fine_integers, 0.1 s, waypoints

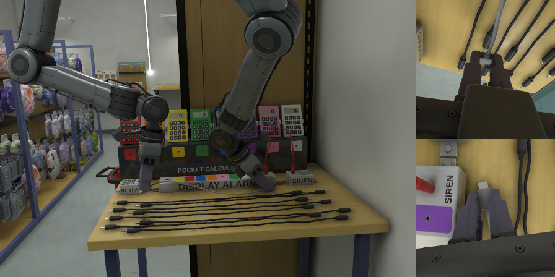R 442 -92 818, 54 -25 -80, -42 -91 0, 16. L 126 63 865, -19 9 -98, -44 -90 0, 16. Base. Camera -306 -734 1185, 62 75 -22, 76 -65 -4
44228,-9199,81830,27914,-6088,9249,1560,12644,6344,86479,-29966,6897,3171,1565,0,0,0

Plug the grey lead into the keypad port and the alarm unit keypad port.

44188,-9158,81873,27950,-6163,9142,46,12585,6280,86443,-29957,6899,3255,0,12,4,6
